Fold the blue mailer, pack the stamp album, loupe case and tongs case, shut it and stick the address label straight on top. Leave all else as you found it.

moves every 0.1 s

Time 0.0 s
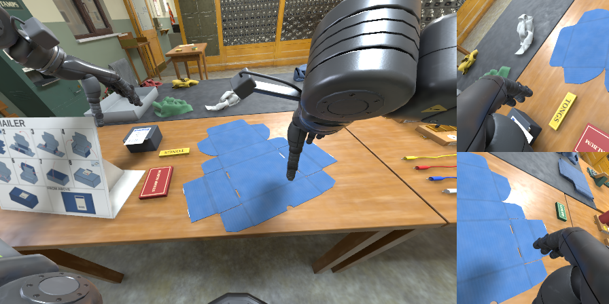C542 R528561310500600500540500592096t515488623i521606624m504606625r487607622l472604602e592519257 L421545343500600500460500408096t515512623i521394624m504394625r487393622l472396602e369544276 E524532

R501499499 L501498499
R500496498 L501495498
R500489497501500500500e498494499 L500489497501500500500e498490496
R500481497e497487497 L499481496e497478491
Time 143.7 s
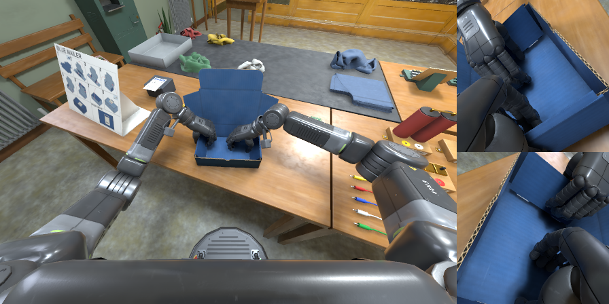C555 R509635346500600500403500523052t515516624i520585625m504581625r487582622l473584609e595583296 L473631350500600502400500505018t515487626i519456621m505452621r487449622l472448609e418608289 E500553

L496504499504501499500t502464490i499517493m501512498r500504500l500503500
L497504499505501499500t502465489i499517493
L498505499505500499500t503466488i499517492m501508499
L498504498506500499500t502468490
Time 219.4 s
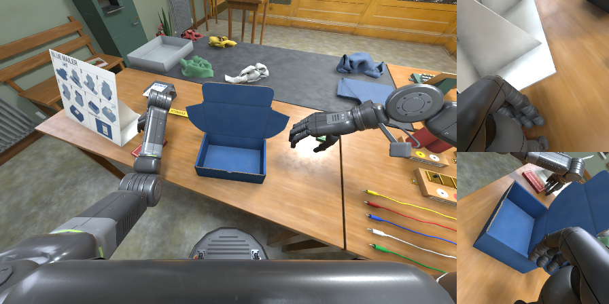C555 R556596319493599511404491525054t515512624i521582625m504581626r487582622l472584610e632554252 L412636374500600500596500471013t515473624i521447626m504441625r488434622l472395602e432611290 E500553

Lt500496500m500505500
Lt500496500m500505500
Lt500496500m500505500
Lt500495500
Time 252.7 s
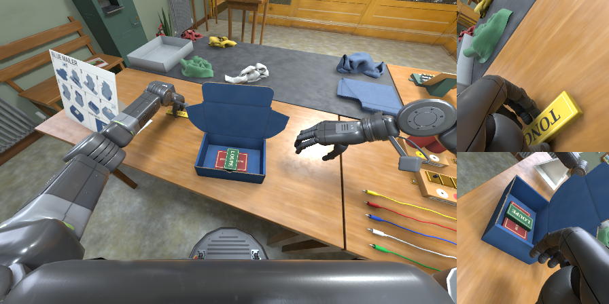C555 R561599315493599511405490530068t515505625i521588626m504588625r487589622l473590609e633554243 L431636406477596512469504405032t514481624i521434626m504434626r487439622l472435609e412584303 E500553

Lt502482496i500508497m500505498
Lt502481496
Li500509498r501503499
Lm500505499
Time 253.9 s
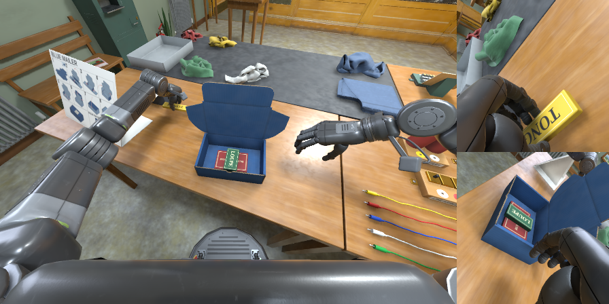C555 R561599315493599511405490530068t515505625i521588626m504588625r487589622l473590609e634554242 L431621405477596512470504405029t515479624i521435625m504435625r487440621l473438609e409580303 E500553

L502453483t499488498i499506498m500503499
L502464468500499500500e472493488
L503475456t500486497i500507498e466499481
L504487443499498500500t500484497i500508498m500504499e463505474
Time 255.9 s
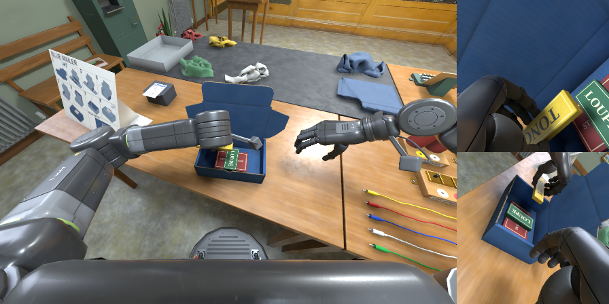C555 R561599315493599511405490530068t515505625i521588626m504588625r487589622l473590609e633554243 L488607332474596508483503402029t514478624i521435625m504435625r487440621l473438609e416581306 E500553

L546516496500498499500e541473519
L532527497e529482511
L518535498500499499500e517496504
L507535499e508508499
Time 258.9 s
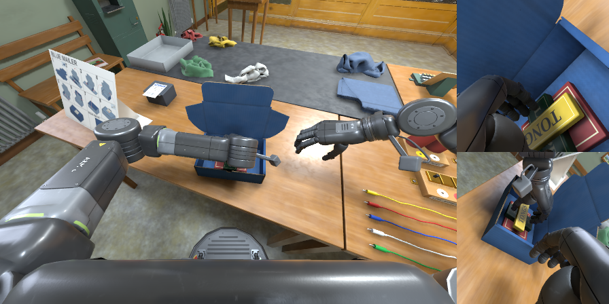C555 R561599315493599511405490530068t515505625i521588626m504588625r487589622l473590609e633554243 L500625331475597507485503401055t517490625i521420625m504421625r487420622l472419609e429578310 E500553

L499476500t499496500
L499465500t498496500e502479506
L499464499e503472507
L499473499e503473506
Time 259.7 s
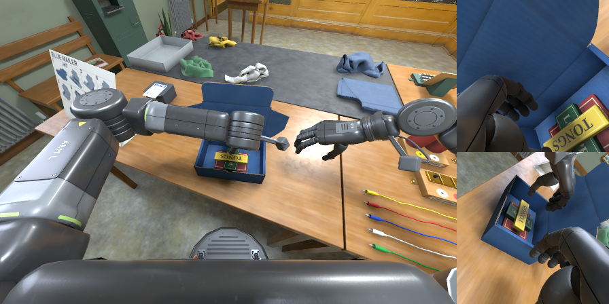C555 R561599315493599511405490530068t515505625i521588626m504588625r487589622l473590609e633554243 L500606331475597507485504401051t515486625i521420625m504421625r487420622l472419609e430561314 E500553

L499489499e503487501
Le502493501
hold
hold
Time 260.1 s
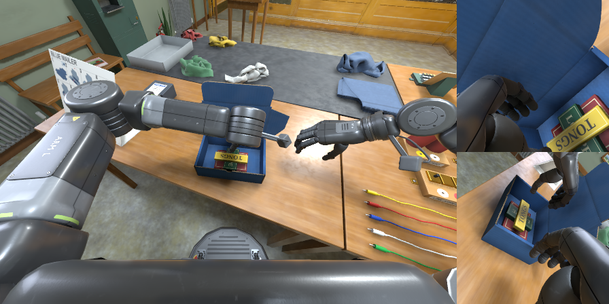C555 R561599315493599511405490530068t515505625i521588626m504588625r487589622l473590609e633554243 L500604331475597507485503401051t515486625i521420625m504421625r487420622l472419609e430557314 E500553

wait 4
L499499500
hold
hold
hold
B496501498
B486506491
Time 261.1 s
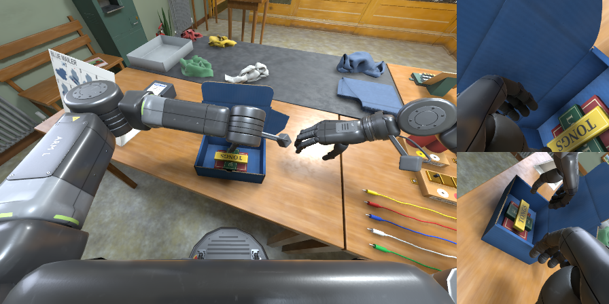C555 R561599315493599511405490530068t515505625i521588626m504588625r487589622l473590609e633554242 L500604331475597507485503401051t515486625i521420625m504421625r487420622l472419609e429557314 E500553

L499499498 B471512483
B459516475
B452519471
B450520470
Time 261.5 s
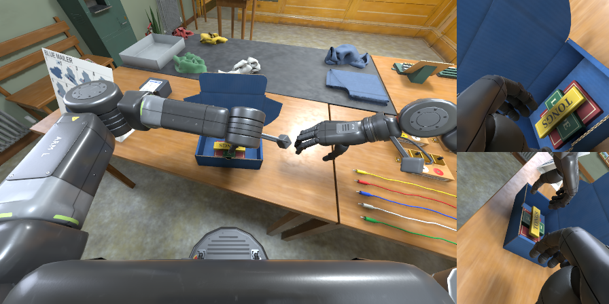C555 R560598314493599511405490530068t515505625i521588626m504588625r487589622l473590609e633553242 L500604330475597507485504401051t515486625i521420625m504421625r487420622l472419609e429556314 E500553

B454519473
B464515478
B477510486
B491503494
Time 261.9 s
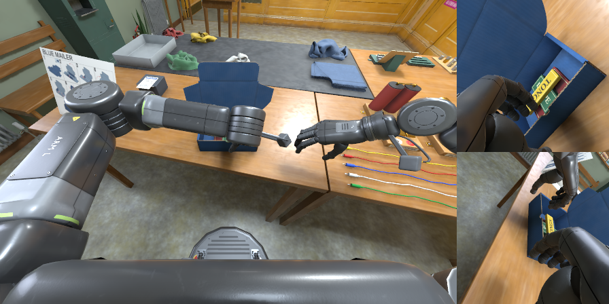C555 R561598316493599512405489530068t515505625i521588626m504588625r487589622l473590609e634554245 L501604332475597508485504401051t515486625i521420625m504421625r487420622l472419609e431557317 E500553

hold
hold
hold
hold
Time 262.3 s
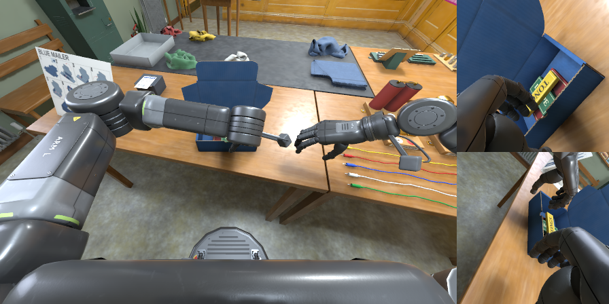C556 R561599315492599511405489530068t515505625i521588626m504588625r487589622l473590609e633554242 L500604331475597507485503401051t515486625i521420625m504421625r487420622l472419609e429557313 E500553

hold
hold
hold
hold
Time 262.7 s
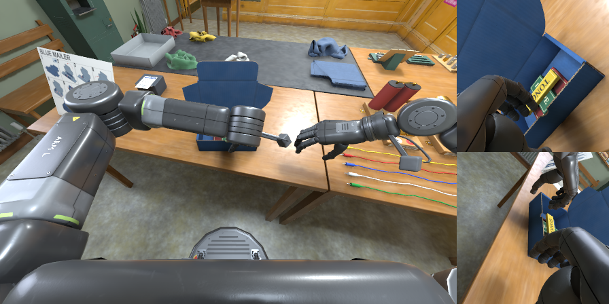C555 R561599315493599511405490530068t515505625i521588626m504588625r487589622l473590609e633554243 L500604331475597507485504401051t515486625i521420625m504421625r487420622l472419609e430557315 E500553

L496494504503501498500t500503500i500497500m500496500r500496500l500496500e496489499
L492487508507501496500t500509500i500491500m500490500r500491500l501493500e487479499
L486476514513502494500t500514500i500486500m500486500r500486500l501490499e479477496
L482468520518503491500t500517500i500484500m500484500r501484500l500489497e469483493
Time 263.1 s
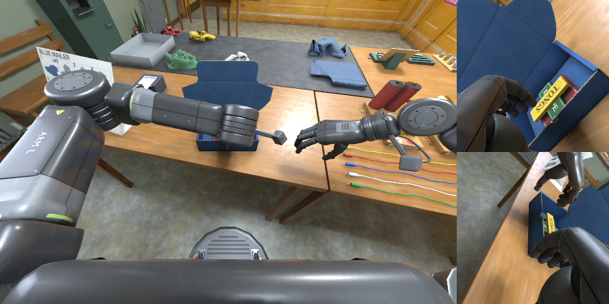C555 R561599315493599511405490530068t515505625i521588626m504588625r487589622l473590609e633554243 L498599335480596517484514402068t515495625i521411625m504411626r487411622l473410609e425550314 E500553

L478460526523504489500t500517498i500487500m500483500r501484500l500488495e460485489
L476458529525505488500i500492500m500488500r500491500e456494486
L475454531527505487500i500494499r500493500l499492496e453500482
L475455532527505487500i500496499
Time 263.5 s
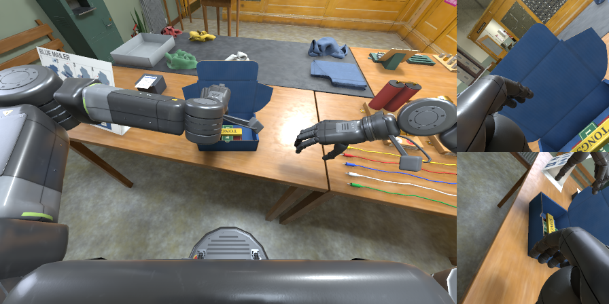C555 R561599315493599511405490530068t515505625i521588626m504588625r487589622l473590609e633554243 L490582348497587549483548414096t515511623i521397625m504395626r488395622l472398604e407547308 E500553

L480460533525504488500t500501500
L487468536521503490500
L499477542516503493500e494506497
L508487544510502495500e508504505
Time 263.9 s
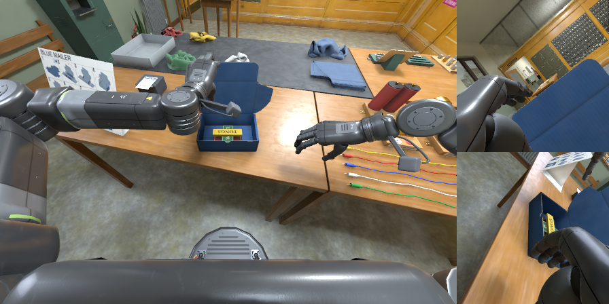C555 R561599315493599511405490530068t515505625i521588626m504588625r487589622l473590609e634554243 L486568364511568572487573433096t515512623i521394624m504394626r488393622l472396602e398550303 E500553

L514498540505501497500e517505510
L516504532e520506511
L511506520e515505508
L505505509
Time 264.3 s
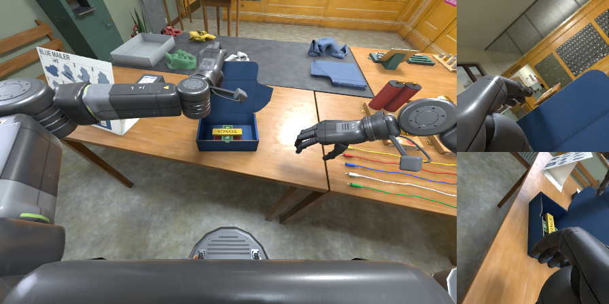C555 R561599315493599511405490530068t515505625i521588626m504588625r487589622l473590609e633554242 L491568377513565575489576437096t515512623i521394624m504394626r488393622l472396602e404551306 E500553

L501503502
hold
hold
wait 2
L499505499
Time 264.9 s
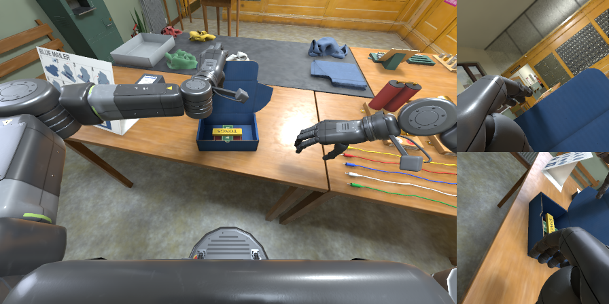C555 R561599315493599511405490530068t515505625i521588626m504588625r487589622l473590609e633554243 L492569378514565575489576436096t515512623i521394624m504394626r488393622l472396602e405552307 E500553

L499511498500499500500
L499514498
L499513498
L499509496502500500500
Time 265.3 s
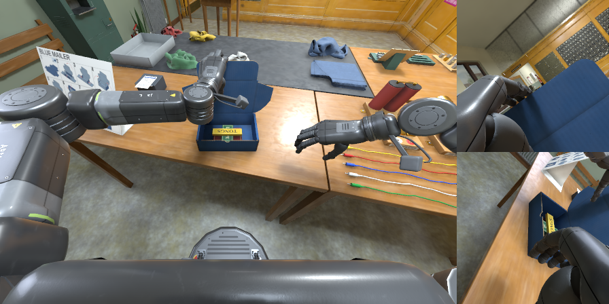C555 R561599315493599511405490530068t515505625i521588626m504588625r487589622l473590609e633554243 L492574377513564575489577437096t515512623i521393624m504394626r488393622l472396602e405555307 E500553

L499505493503500500500
L499505490503500499500i500504502
L500506488504500499500i500505502e498505499
L500508486505500499500i500506503
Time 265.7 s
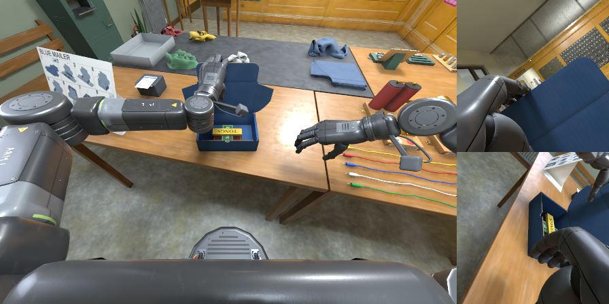C555 R561599315493599511405490530068t515505625i521588626m504588625r487589622l473590609e633554243 L492575374513560579490580441096t515512623i521390622m504394626r488393622l472395602e405558307 E500553

L500510485506500499500i500507503
L499515484507500499500i500508503
L499518485507500499500i500510504
L499522486507500499500i500512505
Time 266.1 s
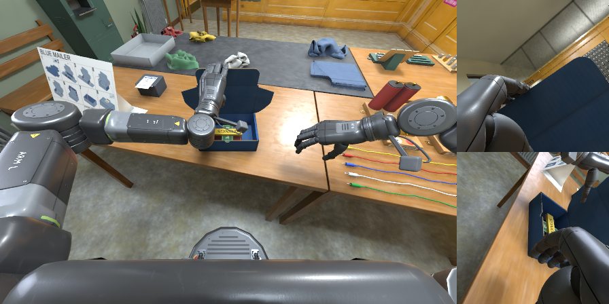C555 R561599315493599511405489530068t515505625i521588626m504588625r487589622l473590609e633554243 L492578369515550585492587451096t515512623i521387621m504393625r488391621l472395602e405564307 E500553

L499527489506500499500i500515505m500501500r500503500e504519498
L499532493506500500500i500517506m500502500e505519499
L499536497505500500500i500520507r500505501e506521498
L499539501504500500500i499523508m500504501r500507502l500502501e507524497
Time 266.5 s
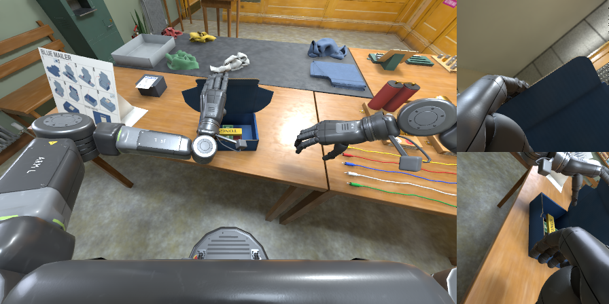C555 R561599315493599512405489530068t515505625i521588626m504588625r487589622l473590609e633554244 L492586364515538591493592463096t515512623i522388622m504392625r488392621l472395602e406571307 E500553

L500532504505500499500i499521507e508519498
L500526504506500499500m500501500r500500501
L500522504506500499500i500508502m500499500r500498500
L499520505505500499500i500506502
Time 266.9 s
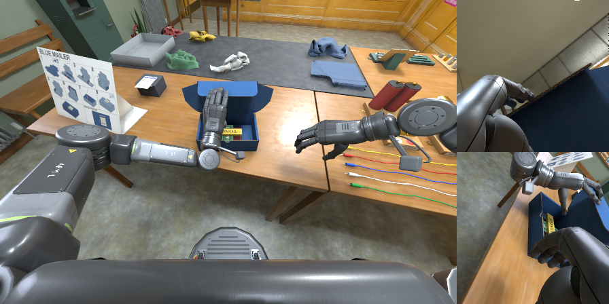C555 R561599315493599511405490530068t515505625i521588626m504588625r487589622l473590609e633554243 L493596365516529594495596471096t515512623i521401626m504395625r488394622l472396602e410579305 E500553

L499517506503500499500i500504501
L499511504i500502501
L499506502500500500500i501500500
Li500501500
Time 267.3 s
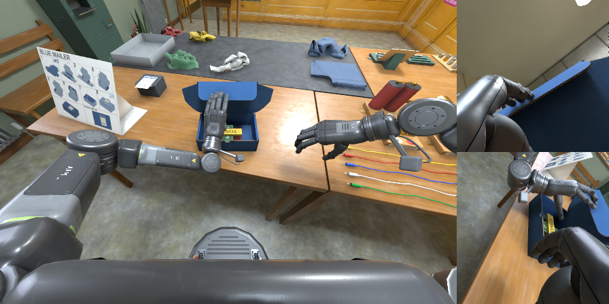C555 R561599315493599511405490530068t515505625i521588626m504588625r487589622l473590609e633554243 L493600367516525595496597475096t515512623i521399626m504394626r488393622l472396602e411582304 E500553

Li500501500
Li500501500
Li500501500
Li500501500
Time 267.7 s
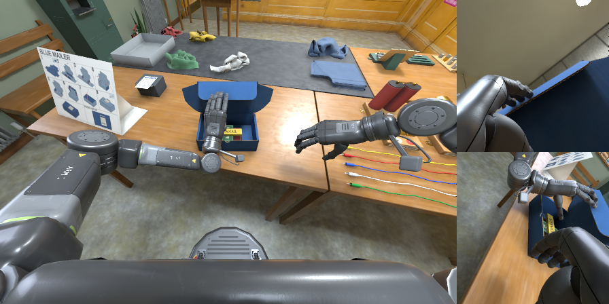C555 R561599315493599511405490530068t515505625i521588626m504588625r487589622l473590609e633554243 L493600367516525595496597475096t515512623i521396625m504393625r488393622l472396602e411582304 E500553

Li500501500m500501500
Rm500499500r500499500l500499500 Li500504501r500501500
R498499503502498500500t500506500i500494500m500493500r500493500l500493500 L495497497t500494501r500507500l500504503
R497499508504496500500t500511500i500489500m500488500r500488500l500488500 L490493493t500489501i500504501r500512500l500508505
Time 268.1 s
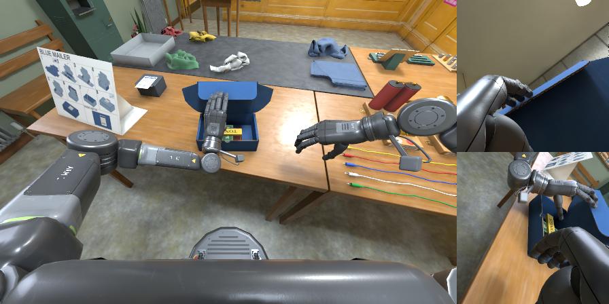C555 R561599316493599512405489529065t515507625i521587626m504586625r487587622l473587609e633554243 L492600366517525595496597475096t515510624i521396624m504393625r488395622l472397603e411582304 E500553

R495499516508491501500t500511500i500489500m500488500r500488500l500488500 L481486488498501501500t500488501i500503501r500499500e478486495
R493499525513487501500t500510500i500489500m500490500r500490500l500495500 L473480483496502502500t500488500l501507503e467477492
R491500533517483502500t500508500i500494500m500495500r500495500l500496500 L466477483491504505500t500488500l500508503
R490500537519480502500t500503500i500496500m500497500r500497500 L464478486486506508500t500488500l500511502
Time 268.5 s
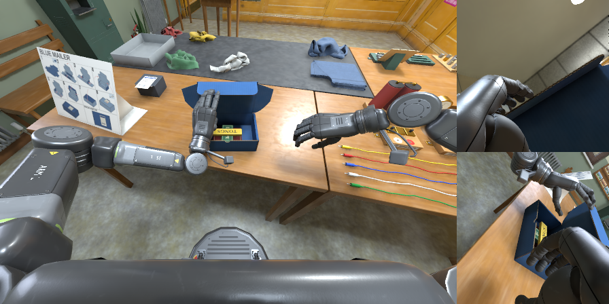C555 R558599325487596526402484511038t515520625i521573626m504573625r487573622l473576609e632556250 L483593360518532593491595469084t515494624i521398625m504394625r488394622l473409609e398574300 E500553

R491500540520479502500t500499500m500499500 L465479492481509510500t500487500l500512500
R491501541521479502500t501504499i500496499m500498500 L466482497477511512500t500496500i500501500m500501500l499500499e451446466
R492501541521479502500t500502500i500500499m500499500 L468484499475512513500t501492499i500506500m500505500r500501500l499485495e458442463
R492501542521479501500 L468485499474512514500t501493499i500507501m500506501
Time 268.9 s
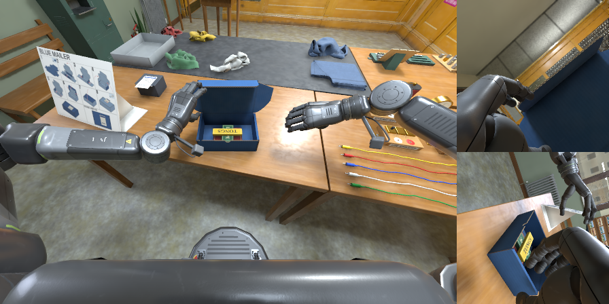C555 R555599343474585546404483477033t515523624i521570625m504571625r487572622l473574609e628562263 L470587358522561576471579446071t515484624i521402626m504393625r488394622l472413609e379553287 E500553

R492501540520480501500i500501500 L470486499475512512500
R492501535518481501500 L474488500477511511500r500501500
R493501531516484502500e482511527 L478489500480510509500t500497500i500502500m500503500l500501501
R495500526513488501500 L484490499485507507500t499502501i500499499m500501499r500503500l500511503
